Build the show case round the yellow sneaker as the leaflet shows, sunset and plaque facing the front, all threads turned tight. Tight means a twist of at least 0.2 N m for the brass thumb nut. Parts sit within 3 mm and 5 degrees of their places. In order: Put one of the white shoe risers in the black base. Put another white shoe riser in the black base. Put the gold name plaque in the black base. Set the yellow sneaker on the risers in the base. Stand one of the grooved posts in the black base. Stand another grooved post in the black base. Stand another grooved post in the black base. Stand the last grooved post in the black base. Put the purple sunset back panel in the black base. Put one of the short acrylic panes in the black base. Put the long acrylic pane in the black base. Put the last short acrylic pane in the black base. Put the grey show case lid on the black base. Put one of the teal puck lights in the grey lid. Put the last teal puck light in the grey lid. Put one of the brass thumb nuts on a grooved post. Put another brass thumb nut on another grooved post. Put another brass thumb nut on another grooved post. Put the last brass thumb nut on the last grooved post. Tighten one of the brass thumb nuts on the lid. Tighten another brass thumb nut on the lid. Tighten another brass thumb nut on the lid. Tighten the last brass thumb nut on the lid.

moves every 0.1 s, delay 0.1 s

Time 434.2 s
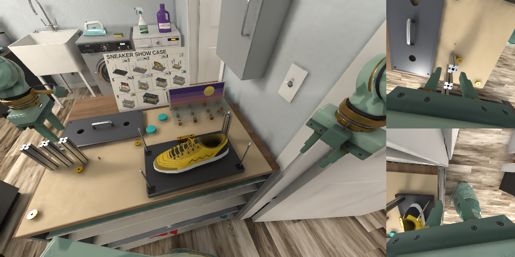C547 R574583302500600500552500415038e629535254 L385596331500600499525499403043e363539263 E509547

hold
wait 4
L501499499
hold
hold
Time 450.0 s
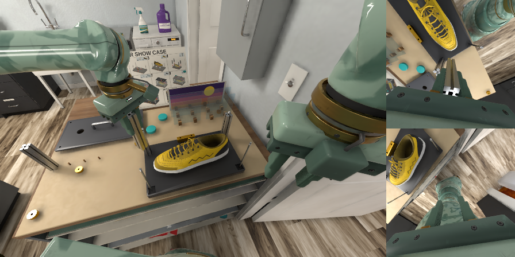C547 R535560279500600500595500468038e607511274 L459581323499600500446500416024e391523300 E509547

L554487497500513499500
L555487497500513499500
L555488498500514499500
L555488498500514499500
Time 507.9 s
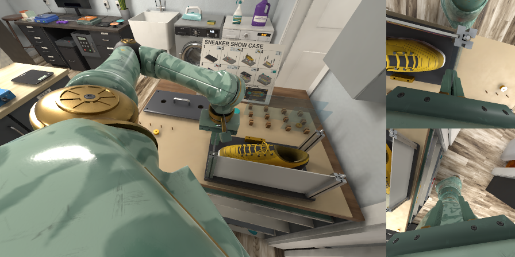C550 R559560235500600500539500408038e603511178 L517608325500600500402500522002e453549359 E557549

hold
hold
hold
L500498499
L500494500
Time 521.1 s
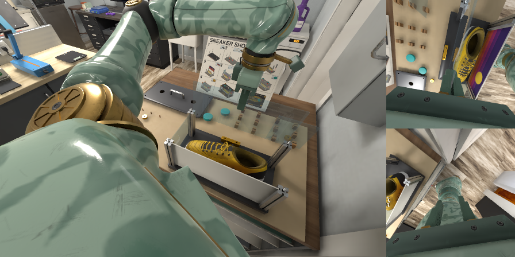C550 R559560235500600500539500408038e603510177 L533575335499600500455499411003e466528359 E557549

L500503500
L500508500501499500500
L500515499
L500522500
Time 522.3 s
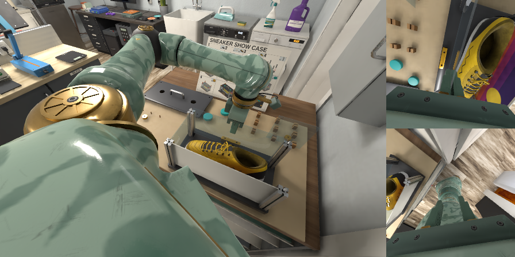C550 R559560235500600500539500408038e603510177 L533605334499600500455500411003e467542360 E557549

L499511499
L499507500
hold
hold
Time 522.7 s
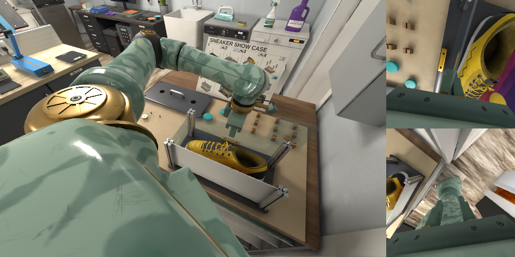C550 R559560235500600500539500408038e603510178 L533608334499600500455500411003e467544360 E557549

hold
L500500500500500500500
L500500500500500500511
hold
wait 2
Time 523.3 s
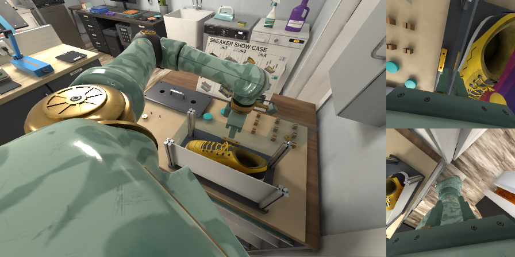C550 R559560235500600500539500408038e603510177 L533608334499600500455500411014e467544360 E557549

L499498499
L499494500
L500488500
L500478499
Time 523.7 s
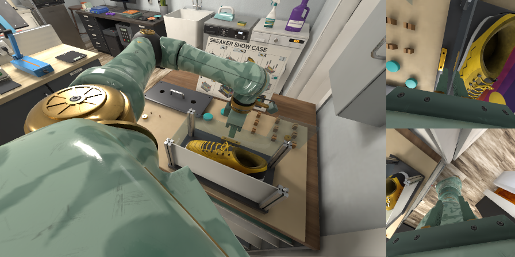C550 R559560235500600500539500408038e603510177 L533607334499600500455500411014e466544360 E557549

L501468500
L508462501499500498500e502481500
L517461502498500497512e509479499
L532472506498501496500e521487498
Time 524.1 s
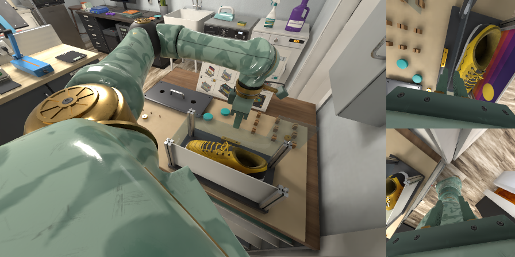C550 R559560235500600500539500408038e603510177 L537591335502600499455500411018e468535360 E557549

L544486508498501495500e528498498
L549496509497500494500
L550501510497500494500
L550504510498501494500
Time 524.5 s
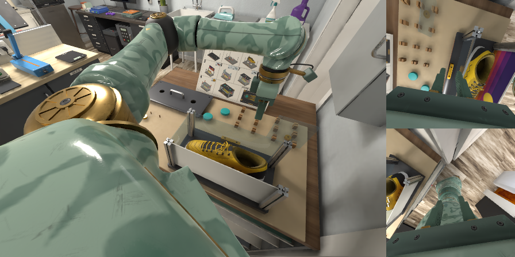C550 R558559235500600500539500408038e603510177 L557587339509599494454499411026e481535358 E557549

L550506509498501493500
L551506509497500493500
L550507510498500494500
L546508509498500494500
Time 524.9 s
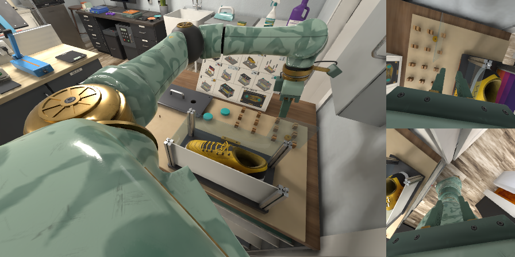C550 R559559235500600500539500408038e603510177 L577588342517598490454499411026e493538355 E557549

L541510508498500494500
L532513507499500495500
L523516505500500496500
L512515503500500497500
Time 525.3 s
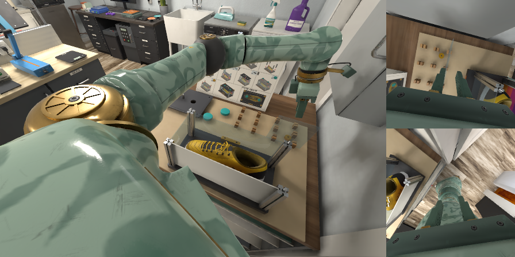C550 R558559235500600500539500408038e603510177 L593593345523596487453499412026e507543348 E557549

L505512501500500498500
L501508500
hold
L499501500
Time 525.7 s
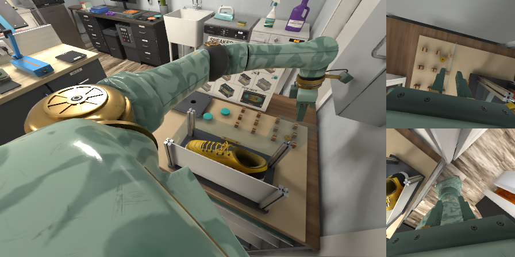C550 R559559235500600500539500408038e603510177 L595597346525596487453500412026e509546346 E557549

hold
hold
hold
L500505500
L500512500
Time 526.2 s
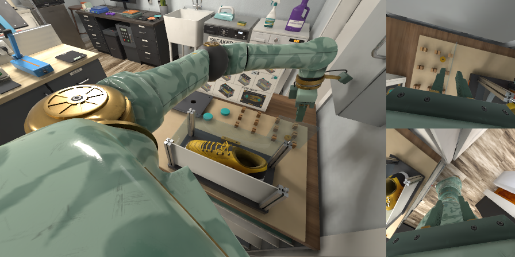C550 R559559235500600500539500408038e603510177 L595598346525596487453500412026e509546346 E557549

L500521500
L500526500
L500525499
L499520499
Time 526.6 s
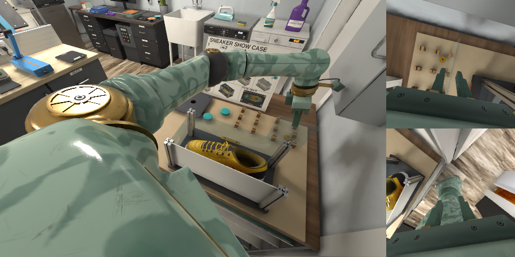C550 R559559235500600500539500408038e603510177 L595606346525596487453500412026e509551345 E557549

L499513500
L500507500500500500474
hold
L499499500
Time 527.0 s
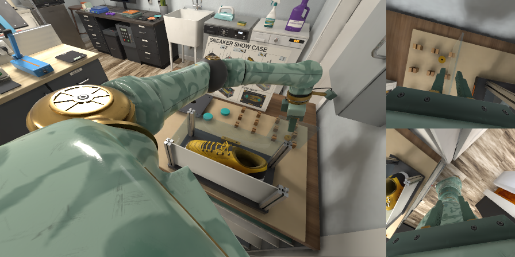C550 R559559235500600500539500408038e603510177 L595613346525596487453500412014e510554344 E557549

L499498500
hold
hold
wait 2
L500493500
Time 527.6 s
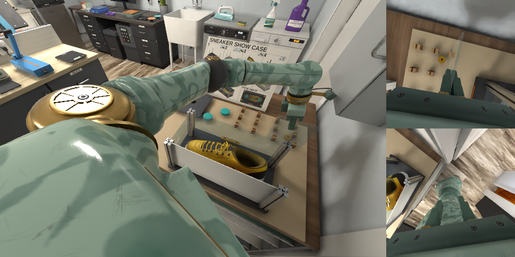C550 R559559235500600500539500408038e603510177 L595612346525596487453500412002e510554345 E557549

L499486500e498490502
L495477502500499500500
L488471505500497500500
L474473512500494500500
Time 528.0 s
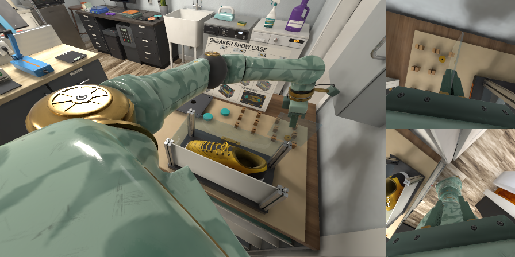C550 R559560235500600500539500408038e603510177 L595607346525596487454500411002e509551346 E557549

L462476518500491500500
L462475515499488500500
L470471507499485500500
L482469496500483501500
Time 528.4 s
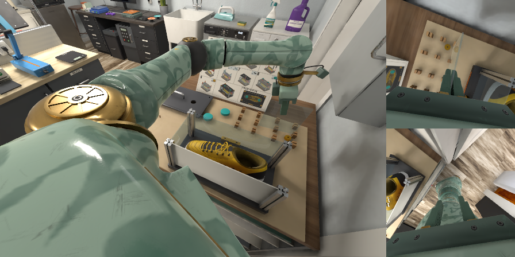C550 R559560235500600500539500408038e603511177 L580595353528596491469500405002e491544356 E557549

L491467488500482501500
L495468482499481500500
L495470478499481500500
L493473475500482500500
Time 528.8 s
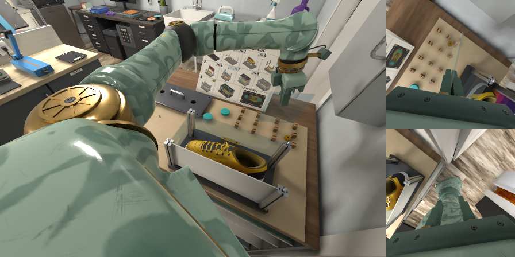C550 R559560235500600500539500408038e603511177 L576583348529596498492500400002e488537357 E557549

L493475473500482500500e501474497
L493477471500481500500e505473495
L492479469499481500500
L491481468499481500500
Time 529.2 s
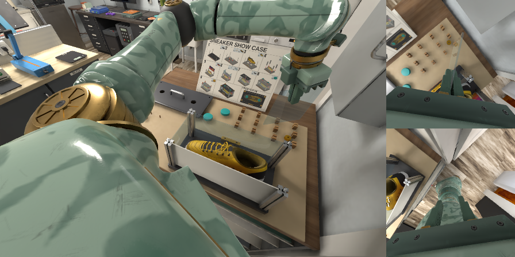C550 R559560235500600500539500408038e603511177 L573572337528596507520501402002e489526355 E557549

L491482468499481501500
L491484468500481501500
L491485466500482500500
L491487465499482500500
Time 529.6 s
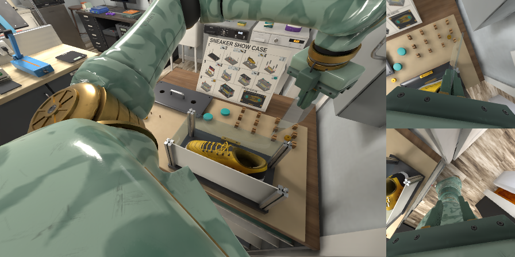C550 R559560235500600500539500408038e603510177 L569564323525596514547501412002e492515351 E557549

L490489465499481500500
L490493465500481500500
L491497465500481500500
L491505468499482500500
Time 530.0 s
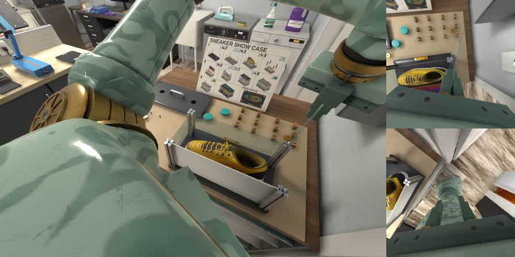C550 R559560235500600500539500408038e603510177 L565560308520596521570500429002e498503343 E557549

L492513473499484500500
L495518483499487500500
L497518492500489500500
L498515496500492500500
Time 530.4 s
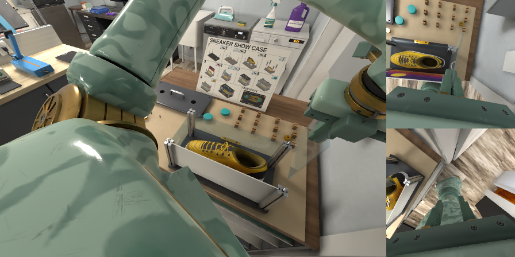C550 R559560235500600500539500408038e603510178 L562565297515596525585500448002e504497335 E557549

L499510498500496500500
L500505500
L499502500
hold
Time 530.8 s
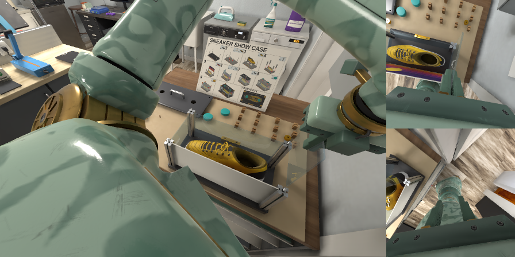C550 R559560235500600500539500408038e603511178 L561570296513596526589500455002e507498333 E557549

L500500500
hold
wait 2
L499500500
L499502501
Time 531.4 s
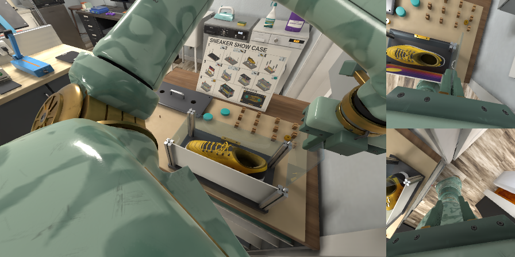C550 R559560235500600500539500408038e603511177 L561570296513596526589500454002e507498333 E557549

L500504502
L500505501
L500505500
L499504500
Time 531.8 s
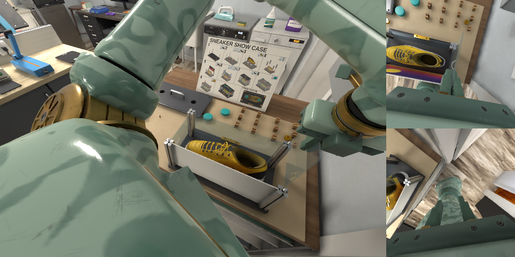C550 R559560235500600500539500408038e603511177 L562573297513596526589500454002e508499334 E557549

L499503500
L500503500500499500500
L500503500
L500503500
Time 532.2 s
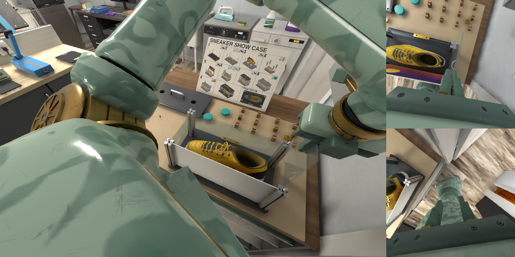C550 R559560235500600500539500408038e603511178 L561574297512596526589500455002e508500334 E557549

L500502500
hold
hold
L500503500
L500508500501501499500
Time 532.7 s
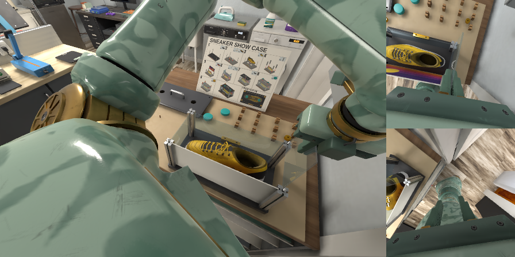C550 R559560235500600500539500408038e603511178 L562575297512596525589500455002e508500334 E557549

L499516500
L499523500e509516503
L500531500
L500536501
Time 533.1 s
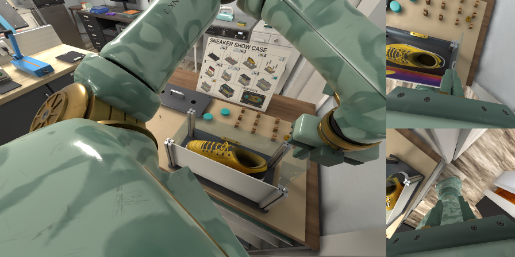C550 R559560235500600500539500408038e603511178 L561584297513596526589500454002e512507335 E557549

L500536501
L500533500
L500529500
L500524501
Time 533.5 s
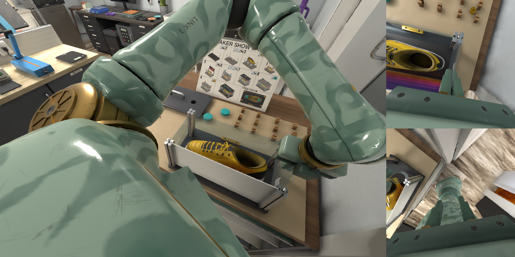C550 R559560235500600500539500408038e603511178 L561597297513596526589500454002e516514336 E557549

L499520501
L500516501
L500511500501500500500
L500507500
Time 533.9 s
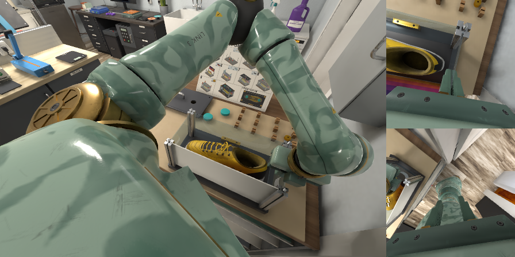C550 R559560235500600500539500408038e603511178 L561607297513596526589500454002e519521336 E557549

L500504500
hold
hold
hold
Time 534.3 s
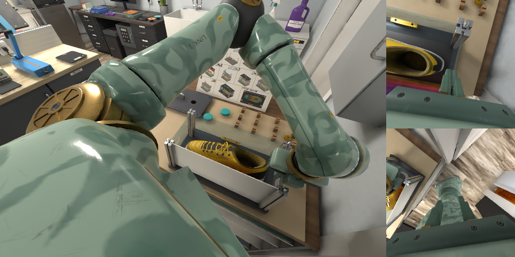C550 R559560235500600500539500408038e603511178 L562608297513596526589500454002e519521336 E557549

L499501500
L499500500500499500511
hold
L500498500501500500500
L500493500
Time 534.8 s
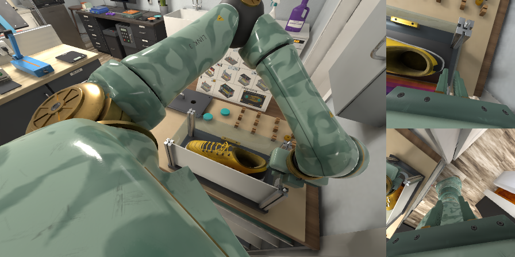C550 R559560235500600500539500408038e603511177 L561608297512596526589500455013e519521336 E557549

L499487500
L499476500
L499465501500501500500e488479503
L496457505499505500500e478478510
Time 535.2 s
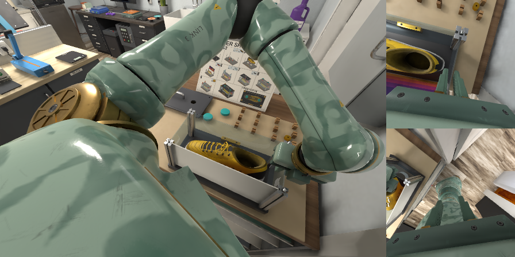C550 R559560235500600500539500408038e603511177 L561600297513596526589501455013e518517335 E557549

L491456513498510501526
L483467526498513502500
L476480537498514502500
L472493542498514502500
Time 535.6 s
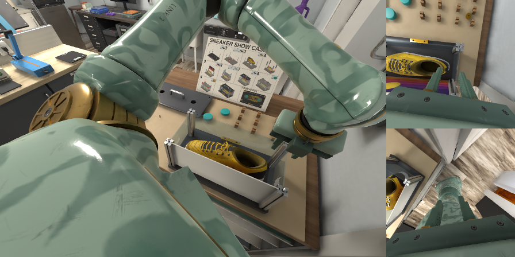C550 R559560235500600500539500408038e603510178 L556584305515596522581500441039e504509343 E557549

L471501543498514502500
L470507544498514502500
L470510544499514502500
L470512543499514503500
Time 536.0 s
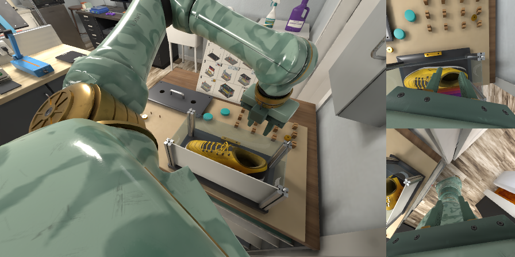C550 R559560235500600500539500408038e603510177 L544585324517597514566499425039e479517356 E557549

L470512543499514503500
L470512544499514503500
L471511543499514503500
L471511543500515503500
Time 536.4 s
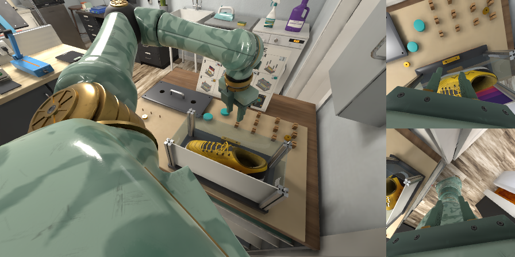C550 R559560235500600500539500408038e603510177 L530590345516598508547500411039e451531359 E557549

L471511543500515502500
L470511543500514503500
L470511543500514503500
L471511543500514503500
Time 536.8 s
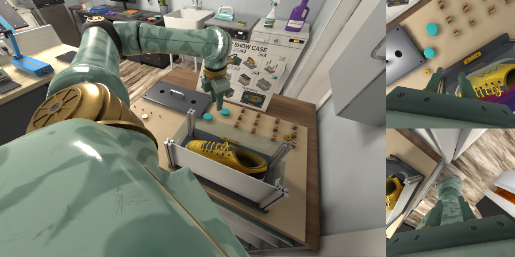C550 R559560235500600500539500408038e603510177 L519595361514599504529500404039e440536356 E557549

L471511543500515503500
L471511543500515503500
L470511543501514503500
L471510543501514503500
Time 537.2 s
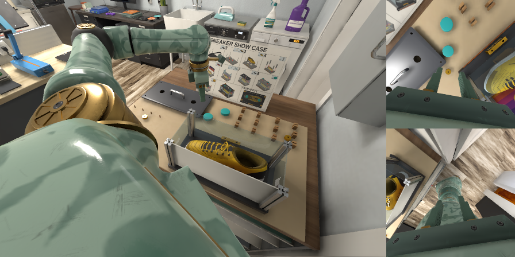C550 R559560235500600500539500408038e603510177 L504600383510600500504500400039e433539353 E557549

L471510543501515503500
L471511543501515503500
L472511543501514503500
L472510543502514503500
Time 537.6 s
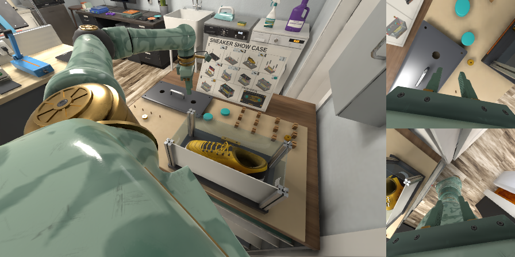C550 R559560235500600500539500408038e603510177 L493605399506600498485499401039e434540354 E557549

L472510543502514503500e518498507
L473511541502514503500e524498509
L476512538502513502500
L482515530502511502500
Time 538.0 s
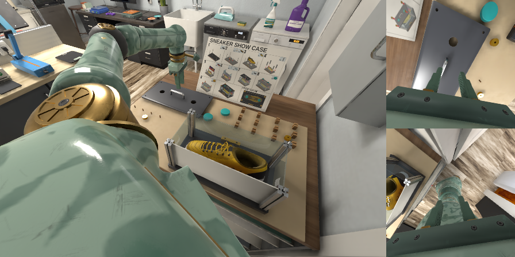C550 R559560235500600500539500408038e603511177 L479611419502600498463499407039e445540358 E557549

L488517521502509502500
L494515512502506502500
L499512505
L501507501501501500500
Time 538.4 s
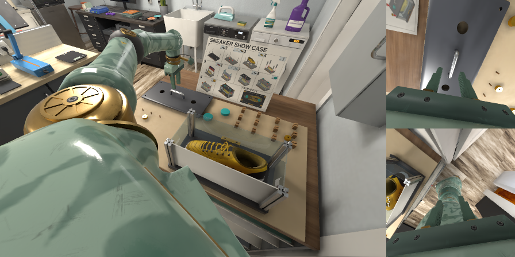C550 R559560235500600500539500408038e603510177 L476617425500600500455500411039e453544359 E557549

hold
L500500500
hold
hold
L500505498
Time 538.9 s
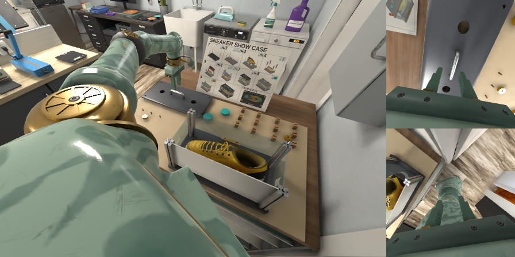C550 R559560235500600500539500408038e603510177 L476618425500600500454500411039e453544359 E557549

L500510496500501500500
L500517495
L500523496500501500500
L500523498
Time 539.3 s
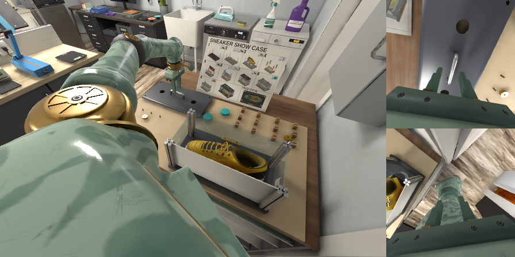C550 R559560235500600500539500408038e603510177 L476625424500600500453500412039e453547359 E557549

L500518499
L500512500
L500506500500500500460
hold
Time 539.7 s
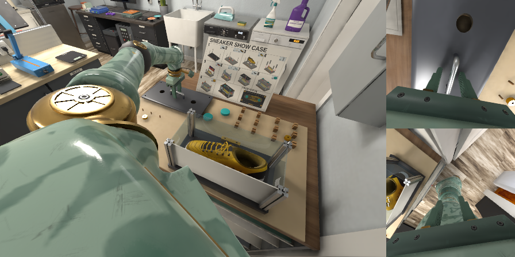C550 R559560235500600500539500408038e603510177 L476631424500600500453500412038e456550359 E557549

L499498500
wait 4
L500498499
hold
hold
